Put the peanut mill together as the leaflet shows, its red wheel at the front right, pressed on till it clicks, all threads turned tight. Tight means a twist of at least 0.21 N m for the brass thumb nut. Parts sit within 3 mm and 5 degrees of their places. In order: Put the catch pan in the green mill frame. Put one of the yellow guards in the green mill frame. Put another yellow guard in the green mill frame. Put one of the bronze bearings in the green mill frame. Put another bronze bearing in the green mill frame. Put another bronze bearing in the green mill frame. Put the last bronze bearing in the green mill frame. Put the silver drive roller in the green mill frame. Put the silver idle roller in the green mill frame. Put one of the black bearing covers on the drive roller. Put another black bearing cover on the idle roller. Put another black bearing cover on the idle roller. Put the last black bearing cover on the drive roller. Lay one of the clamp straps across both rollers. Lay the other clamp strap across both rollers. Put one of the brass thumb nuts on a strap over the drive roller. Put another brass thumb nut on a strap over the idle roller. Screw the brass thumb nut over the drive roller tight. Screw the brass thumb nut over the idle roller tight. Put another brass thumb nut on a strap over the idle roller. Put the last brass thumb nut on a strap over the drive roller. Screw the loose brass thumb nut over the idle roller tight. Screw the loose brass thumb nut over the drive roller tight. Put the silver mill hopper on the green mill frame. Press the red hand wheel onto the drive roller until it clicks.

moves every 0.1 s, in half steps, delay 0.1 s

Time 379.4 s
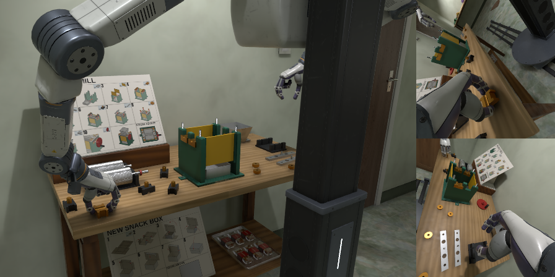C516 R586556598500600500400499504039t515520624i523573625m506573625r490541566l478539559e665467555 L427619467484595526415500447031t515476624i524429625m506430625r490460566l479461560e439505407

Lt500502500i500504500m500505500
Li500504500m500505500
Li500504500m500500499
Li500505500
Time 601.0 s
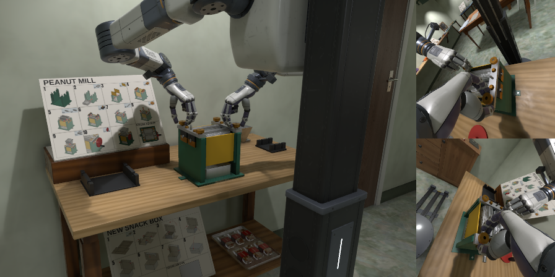C516 R528573545500600501408501460030t515524624i524569625m506570625r490541563l478540556e630518570 L479573552500600500403500526032t515476624i523429626m506430626r490460565l479461558e436505487

R499500503497392499500r500500502 L502500499502396499500l500500501e453502410
R500498500498394501500r500500502l500500502 L501500497502400499500r500500501l500500501
R499500498498396501500 L501498497502402499500
R499500498499400498500r500500502 L503500497502406499500e474486442
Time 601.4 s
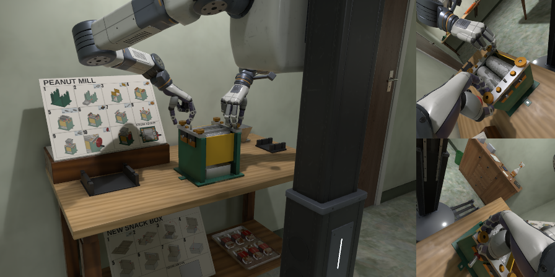C516 R528573545499600501458500409031t515524624i524569625m506570625r490541565l478540558e616516577 L478573552499600499410499457032t515476624i523429626m506430626r490460566l479461559e428505471

R500500500499406498500l501500501 L504500498502412499500e482494451
R500500500499412498500 L505500498502418499500e497528451
R500500500499410498500 L506498499502416499500e519572445
R499498498501402497500l500499501 L504498500502408499500e543606445
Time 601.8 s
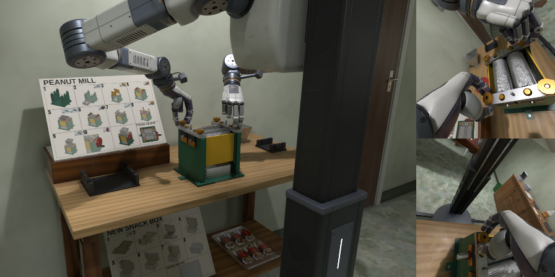C516 R528573545499600500520500402031t515524624i524569625m506570625r490541566l479540559e599515579 L479573552500600499449499414032t515476624i523429626m506430626r490460566l479461559e427510461

R497498499501404497500t500505500i500495500m500495500 L500498500503408501500t500495500i500508500m501506500e561614455
R498500501501434497500 L497500499503434501500
R501500502499464498500i500495500m500495500 L498500501501464502500t500495500i500508499m500506499
R503500501t500499500i500499500m500495500 Lt500495500i500503499m500501499
